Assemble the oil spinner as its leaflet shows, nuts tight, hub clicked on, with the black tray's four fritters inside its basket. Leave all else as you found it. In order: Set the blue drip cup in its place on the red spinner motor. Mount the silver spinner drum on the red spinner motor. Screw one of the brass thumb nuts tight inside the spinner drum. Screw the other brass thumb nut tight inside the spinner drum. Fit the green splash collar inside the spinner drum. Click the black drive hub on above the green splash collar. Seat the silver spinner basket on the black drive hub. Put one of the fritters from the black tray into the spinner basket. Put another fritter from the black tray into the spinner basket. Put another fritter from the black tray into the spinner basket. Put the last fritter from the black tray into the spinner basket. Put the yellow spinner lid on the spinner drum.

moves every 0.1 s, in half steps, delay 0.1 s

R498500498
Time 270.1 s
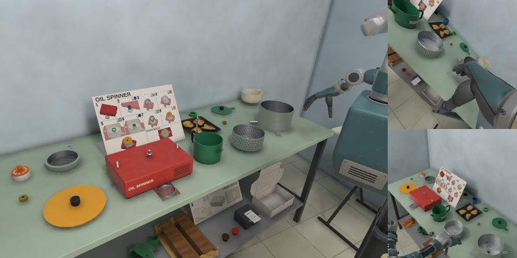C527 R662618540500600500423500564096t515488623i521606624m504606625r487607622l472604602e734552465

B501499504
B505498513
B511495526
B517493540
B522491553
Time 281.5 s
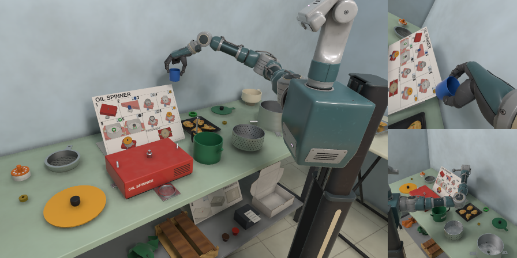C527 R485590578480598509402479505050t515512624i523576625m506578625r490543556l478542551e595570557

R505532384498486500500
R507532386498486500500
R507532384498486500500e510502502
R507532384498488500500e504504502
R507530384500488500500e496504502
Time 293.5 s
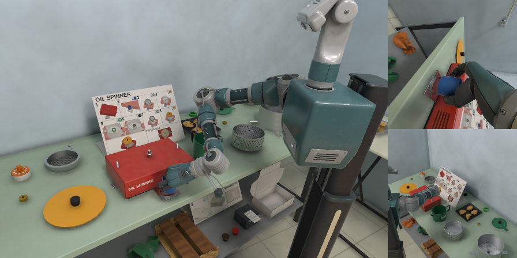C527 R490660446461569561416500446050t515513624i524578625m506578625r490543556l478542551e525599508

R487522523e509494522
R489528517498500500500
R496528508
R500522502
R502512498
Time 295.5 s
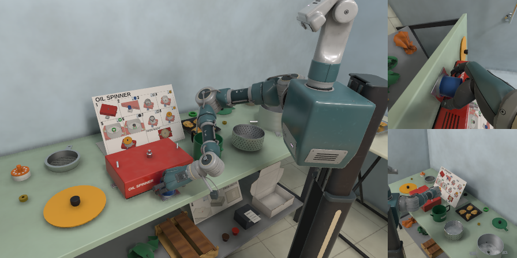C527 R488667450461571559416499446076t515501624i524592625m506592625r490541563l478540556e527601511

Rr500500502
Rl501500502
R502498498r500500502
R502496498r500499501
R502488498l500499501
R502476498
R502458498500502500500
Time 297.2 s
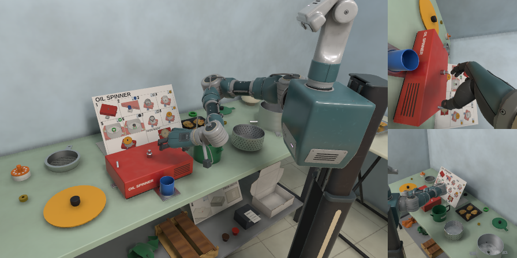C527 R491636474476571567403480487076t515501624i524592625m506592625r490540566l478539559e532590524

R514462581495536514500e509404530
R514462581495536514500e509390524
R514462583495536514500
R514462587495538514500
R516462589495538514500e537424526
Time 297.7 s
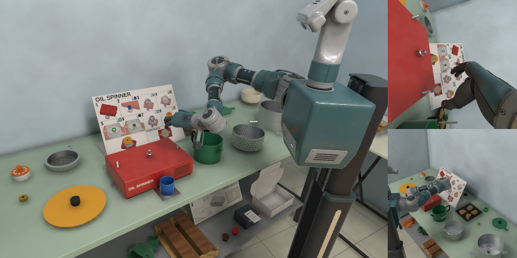C527 R495626496488572568407467518076t515501624i524592625m506592625r490540566l478539559e538572533

R514460587495538516500e539420524
R514460585495538516500e549442532
R514464585495538514500e556470536
R513466579497534512500e554480534
R511470566496528510500e547486528
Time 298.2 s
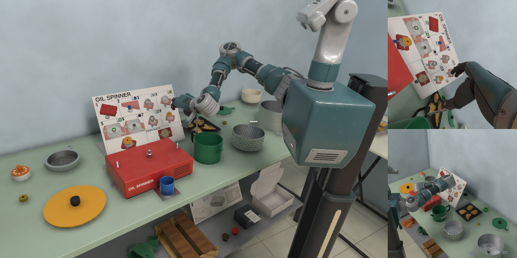C527 R499617518500575566424458549076t515501624i524592625m506592625r490540566l478539559e549557541

R508476550496522508500e537490520
R507482534498516506500e524494511
R505490516500508504500
hold
hold
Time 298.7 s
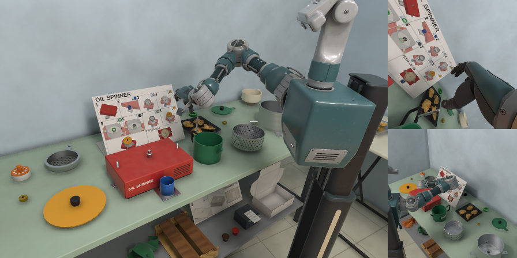C527 R501613528505577563434455560076t515501624i524592625m506592625r490540566l478539559e557555546

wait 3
Rt500498500i500503500m500502500r500500503l501500501
Rt500493500i499507500m500506500r499500520l502496509
Rt500489499i498511499m499510500r497521547l500505534
Rt500489499i497507500m498511500r495553552l495535547
Ri498504500m498508500r498565534l491564534
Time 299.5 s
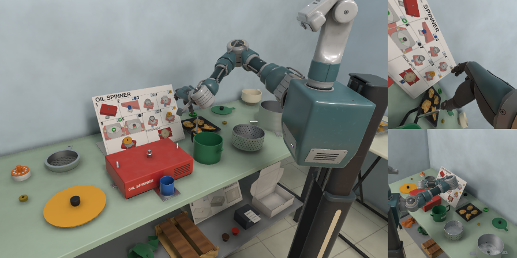C527 R500613528505577564434455560089t515494624i523600625m506598626r489540588l480535572e557555545

Ri499503499r500541511l492555512
Rr502518499l498531496
Rr501508498l501511495
B500501498
Rl500506497 B501503490
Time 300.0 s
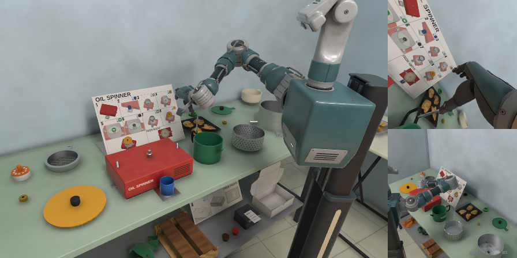C527 R500613528505577564434455560096t515488623i521602625m504606626r488602622l472599605e557555545

B503506478
B505511463
B506515451
B508518440
B509520431
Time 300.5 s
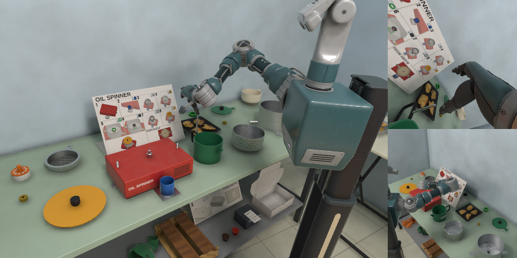C527 R508613534511577563440455566096t515488623i521602625m504606626r488606621l472604603e566555546

B511522424
B511523420
B512523419
B511523419
B511522423
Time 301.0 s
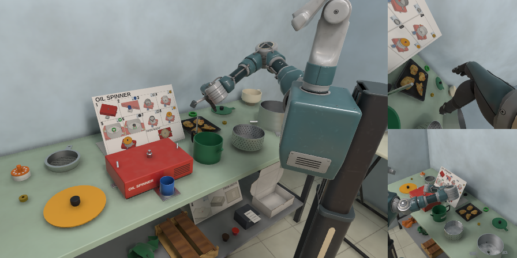C527 R533613547527577558459455579096t515488623i521602625m504606626r488606621l472604603e592555543

B509521428
B508518437
B507516447
B506512459
B504508472
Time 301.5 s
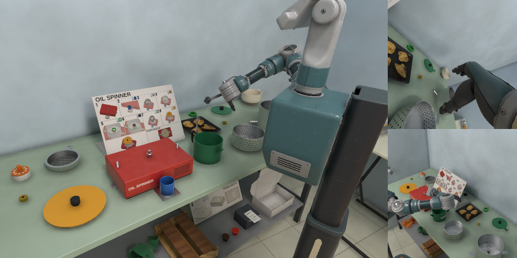C527 R557613552540577550479455587096t515488623i521602625m504606626r488606621l472604603e614555535

B502504486
hold
hold
B500500500
hold
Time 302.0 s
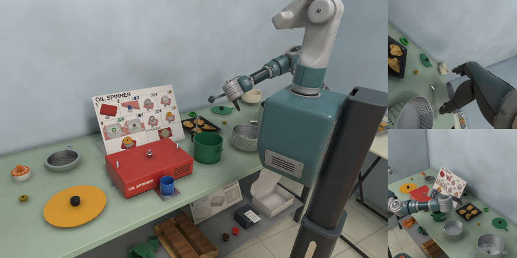C527 R563613553543577547484455588096t515488623i521602625m504606626r488606621l472604603e618555533

hold
hold
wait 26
R515502511502508504500t500506502i501500500m500499500r500497500l500499501
R527504529502518508500t500513502i500495500m500493500r500492500l500494503
R544508546503528512500t500517502i500490500m500489500r500487500l500491505
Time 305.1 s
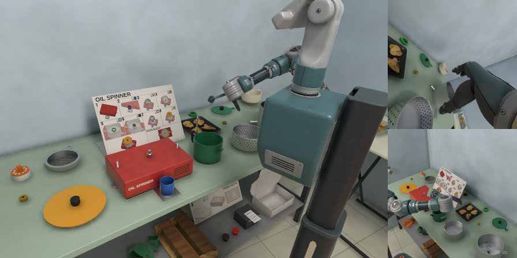C527 R563613554543577547485455588096t515489623i521602625m504606626r488606621l472603603e619556532

R550510554503532514500t500512500i500493499m500489500r500487500
R555510558505536516500t500509499i500496498m500489499r500487500l500494503e538516494
R555510560505536516500t500509500i500494499m500489500r500487500l500493503e532512493
R557508562505536516500t500513500i500489500m500488500r500487500l500491502e530512493
R559510562505536516500t500513500i500488500m500488500r500488500l500489501
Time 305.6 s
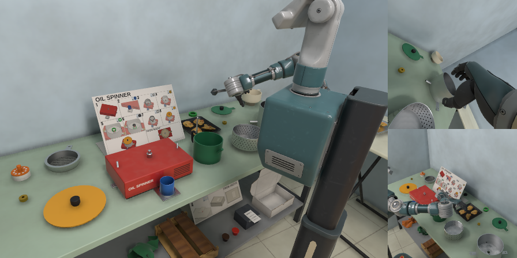C527 R576616568545582536516453587067t515508624i521591625m504589625r488586621l472592608e628560531

R559508562505538518500t500510500i500489500m500488500r500488500l500489500
R557510562505538516500t500508500i500488500m500488500r500495500l500490500
R557508562507536516500t501500500i500498500m500499500l500494500
R557510562507536516500t501507498i500496499m500499499r500498500l500494500e508504498
R559510562505536516500t500502500i500496500m500497500l500497500
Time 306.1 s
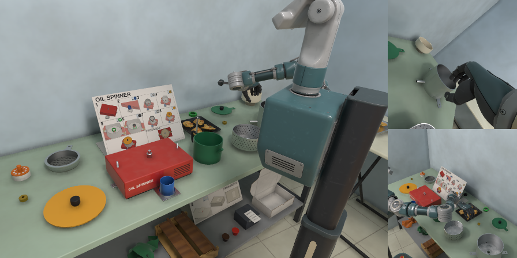C527 R590619584543587525549455574035t515522625i521573626m504572625r488572621l472576609e633563530

R557512562505536516500t500504500i500496500m500496500l500497500
R559514560505536516500t500507499i500495500m500496500
R559514560505536516500t500499500i500499500m500499500
R557516560505536516500m500499500
R555522558507536516500e464504512
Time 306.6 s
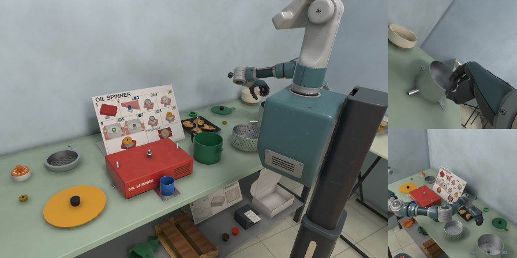C527 R605623600536592515576461552025t515529624i521569625m504570625r488570621l472572609e632565530

R544532546505532514500
R531538531505524512500
R517538513502514506500
R506532502
R502518496
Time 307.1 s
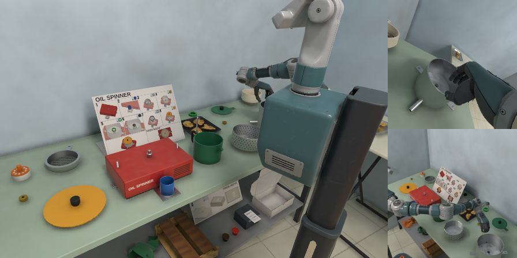C527 R615632610529595509590469531030t515524624i521569625m504569625r488570621l472572609e624567533

R500506496e498512500
Re500512500
hold
R500498496
hold
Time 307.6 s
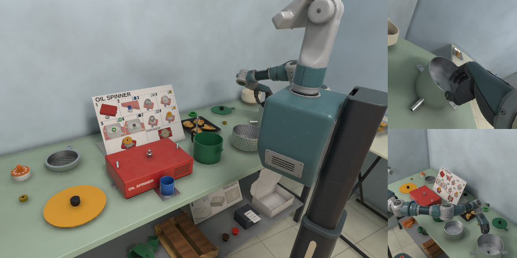C527 R615635610529595510590469530030t515524624i521569625m504569625r488570621l472572609e624570533

hold
R502512496
R502530498
R502550498
R500564496
R500570496
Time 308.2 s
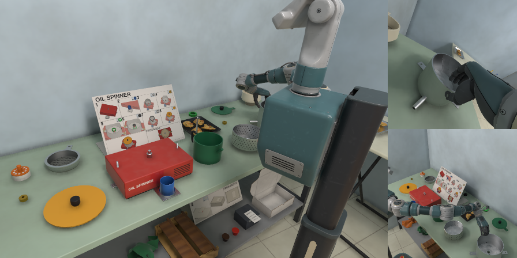C527 R615642610530595509590469530030t515524624i521569625m504569625r488570621l472572609e622572533

R502566496502500502500
R500552496
R502536496
R500518496
hold
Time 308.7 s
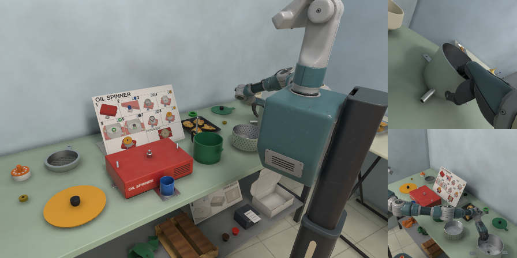C527 R615656610529595510590469530030t515524624i521569625m504569625r488570621l472572609e617579534

R500500496
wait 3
R500498496500500500500t500504500i500495500m500495500r500496500
hold
Rt500504500i500495500m500495500r500496500
Rt500504500i500495500m500495500r500496500
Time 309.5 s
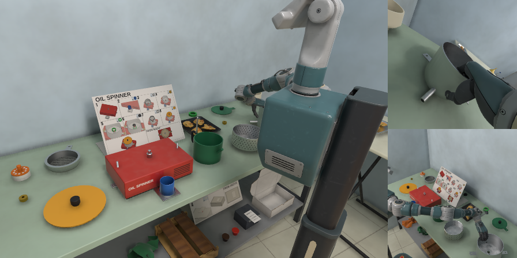C527 R615656610529595510590469530024t515527624i521566625m504566625r488567621l472572609e617580534

Ri500495500m500495500r500496500
Rt500503500i500495500m500495500r500496500
Rt500503500i500495500m500495500r500496500
Rt500503500i500495500m500495500r500496500
Rt500504500i500494500m500495500r500496500
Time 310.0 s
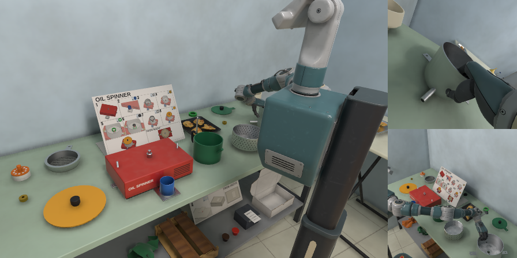C527 R615656610529595510590469530012t515532624i521559626m504559625r488561621l472572609e617580534

Rt500504500i500499500m500495500r500496500
Rt499504500m500495500r500496500
Rt499504500r500496500
Rt500502500m500499500r500496500
Rt501506498i500494498m500497498r500494500
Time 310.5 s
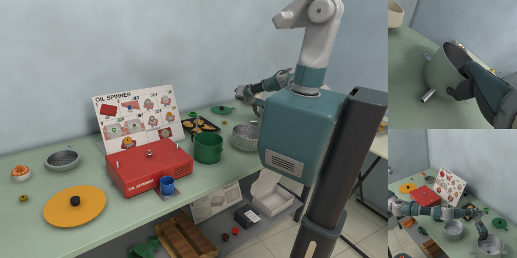C527 R615656610529595510590469530003t515536625i521556626m504553626r488555622l472572609e617580534

Rt502514495i500490497m500495497r500498499l500499500
Rt502520491i499488495m501493496r500496498
R500490496i499491496r500495498
R500474496t502520492i499490496m501493497r500496498l500499500e500490502
R502452496e510476500
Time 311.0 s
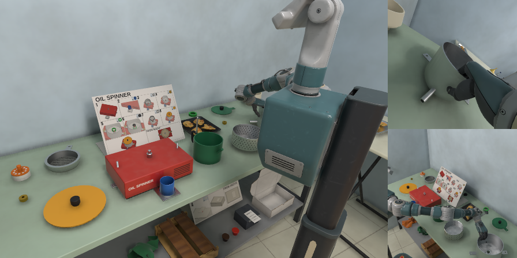C527 R615656610529595510590470531000t515538624i520553624m505552625r487554622l472571609e617579534

R502432496502496498500i500491497r501496498
R496416490502490498500i500492497m500496498r501498499l501498500
R483402481502480498500
R467404469500474496500
R454412458502472496500
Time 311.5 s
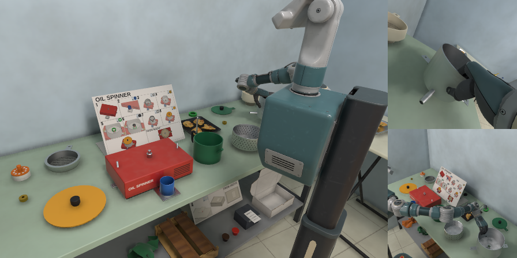C527 R613638609526596513587471539000t515536624i521552624m505550625r488553621l473570609e627571532

R442426450502472496500
R436436447502472496500e522486491
R431446443500470496500e510486496
R429452439502470496500e504488498
R427458437502472498500e498490500
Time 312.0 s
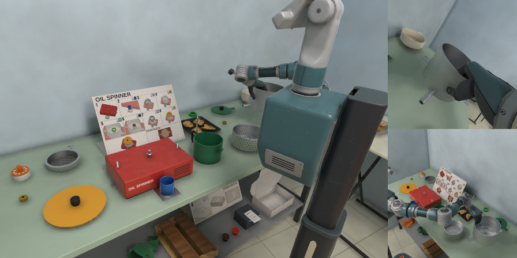C527 R597622596523596519574471560000t516536624i521552624m505551625r488553621l473569609e637567529

R425462435502472498500e492490502
R423466435500472498500e486490505
R423470435502470498500e478490507
R423472435502470498500i499493498l499500500e476486507
R423474435502472498500
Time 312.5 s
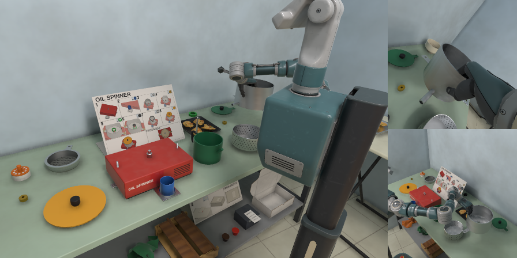C527 R578615581517596524557471577000t516536624i521552624m505551625r488553621l473569609e635564529

R423474433502472498500
R425474433502472498500
R427476431502470498500l500498500
R427476429502470498500e458480508
R429476427504472498500e456476508
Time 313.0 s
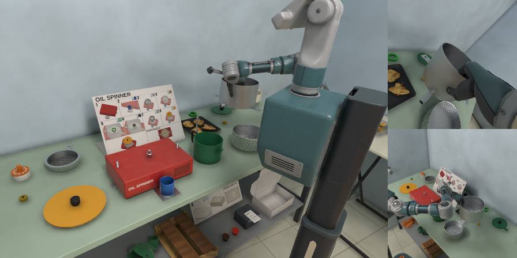C527 R559610565511596527536471589000t515536624i521552625m505551625r488553621l472569609e627561531

R431474427504472498500e452476506
R433474425504472498500e454480506
R435474425502472500500e450480502
R435474423502472500500e450478502
R436476421502470500500e446478498
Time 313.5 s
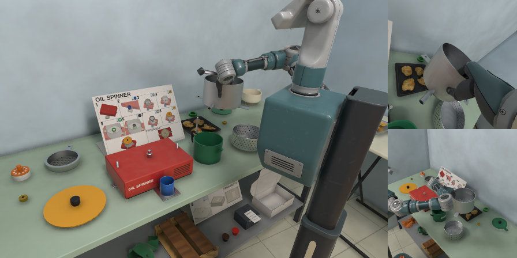C527 R541604547504596529513471595000t515536624i521552625m505551625r488553621l472568609e615555533

R438476421504470500500e444478496
R440476419504470500500t502523491i500494497r500497498l500499500e446474494
R440474419504472500500e441456487
R442476416502472500500e441454483
R444474416504472500500e441462483
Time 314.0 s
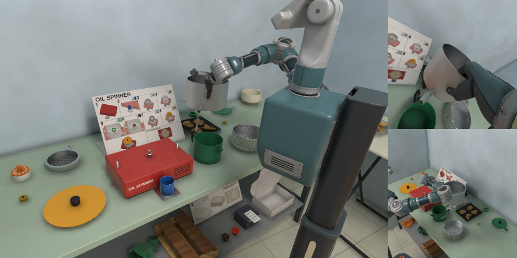C527 R525599528497596529488471595000t516536624i521552624m505550625r488553621l472568609e601548532

R446474414504470500500e441474483
R448476414504470500500e441478481
R450476412502470500500e443480478
R450478412502472502500e443480476
R450480412504472502500e441480473
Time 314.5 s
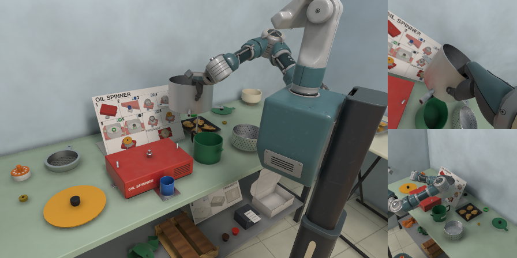C527 R511594506490596527464471589000t516536624i521552624m505550625r487553621l472568609e586540527

R448486412504472502500e439484471
R448490412502470502500e441488469
R450496412502470502500e441492469
R450504412502470502500e438498467
R452516414502472502500e438506467
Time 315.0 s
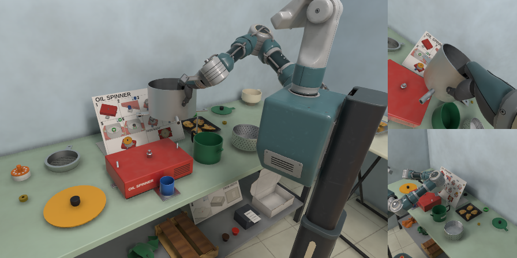C527 R498593485483596523443471577000t516536624i521552624m505550625r487553621l472568609e570537519

R454530418504472502500e438514467
R459546428504470502500e445524472
R467562439502470502500e455534484
R478572457502474504500e468552501
R489570474502476504500
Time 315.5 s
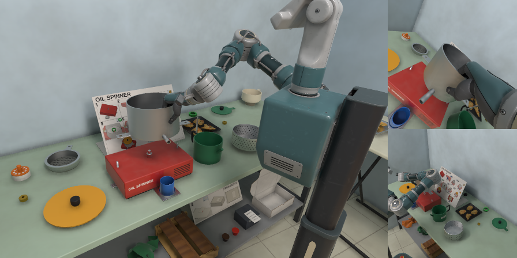C527 R487605467479596518426472561000t516536624i521552624m505550625r487553621l472568609e556541512

R497560488502482504500
R502542496
R502524498t502522491i499494499r501498499l501499500
R500508498
R500500496
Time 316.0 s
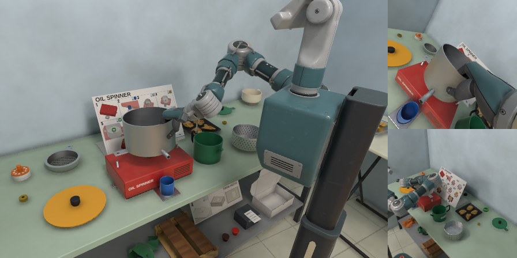C527 R486617465476596516420471553000t516536624i521553625m505550625r488553621l473567609e553551514

R500496496504500504500
R502496498
R502496498504500506500
R502496498
hold
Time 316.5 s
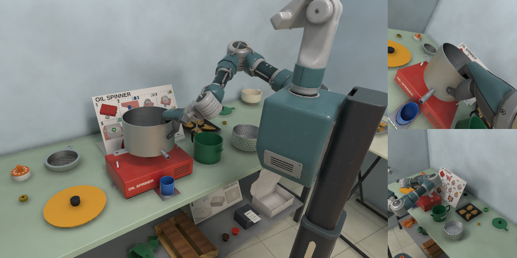C527 R485618465475595517421470553000t516536624i520552625m505551625r488553621l473567609e553552514

R500498496
R502508496504500506500t502523491i500494497r500499499l499500500
R502522496506498508500
R502532496506498508500e488520497
R502532498e488518493
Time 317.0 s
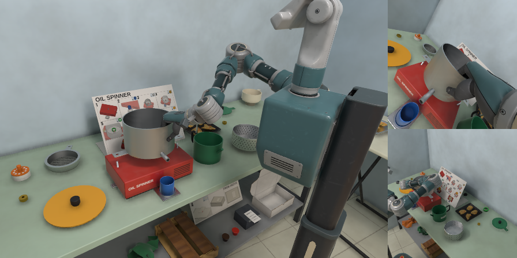C527 R485621465473595518421467552000t516536624i521552625m505550625r488553620l472567609e552554514

R502526496504500504500
R502520498504500504500
R502510498
hold
hold
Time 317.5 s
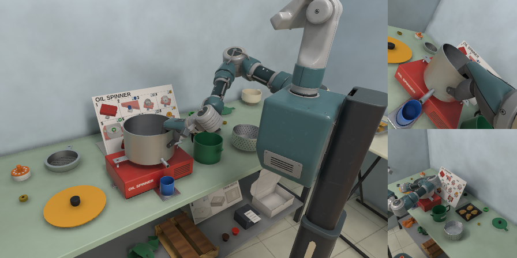C527 R486627465472594519421466551000t516536624i521553625m505551625r488554620l472567609e550558513

hold
R500496496
hold
Ri500495499r500499500l500499500
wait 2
R502496496
R502496494504498504500
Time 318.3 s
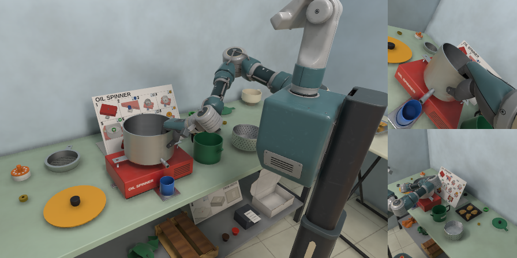C527 R486627465472594519421466551000t516536624i521553625m505551625r488554621l472567609e550558513

R502500494504498506500
R502502496
R502502498
R500502498
R500504498
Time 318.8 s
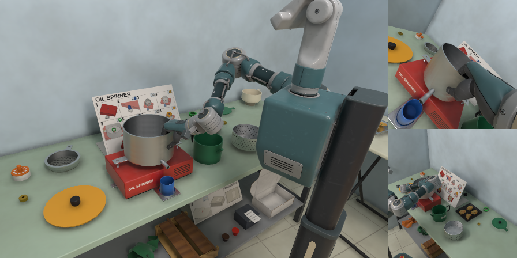C527 R486628465471594520421465550000t516536624i521553625m505551625r488554621l472567609e549559513

R500506498
R498506498
R498508498
R498508498
R500508498
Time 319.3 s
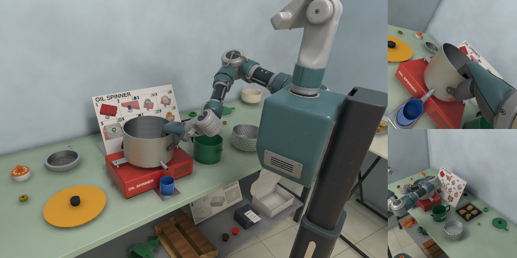C527 R485631465471594520421465550000t516537624i521553625m505551625r488554621l472567609e549561513

R500496498
R500492498
hold
hold
hold
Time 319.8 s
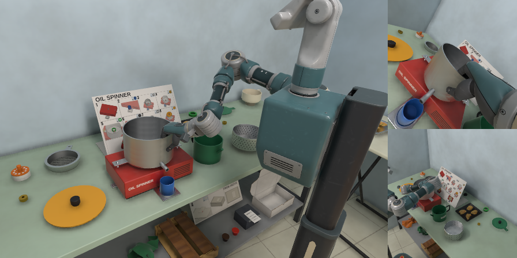C527 R485631465471594520421465550000t516536624i521553625m505551625r488554621l472567609e549561513

hold
R502488498
R502480496
R502474496
R502476494
R502484496
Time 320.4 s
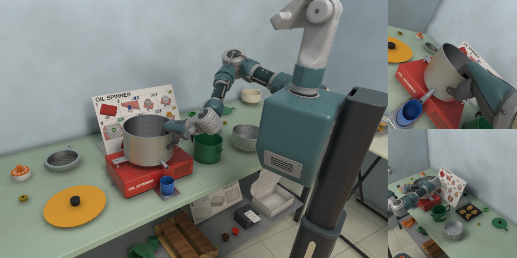C527 R485628465471594519421465550000t516536624i521553625m505551625r488554621l472567609e549560513

hold
R502494498t502524490m500497499l499499500
hold
hold
hold
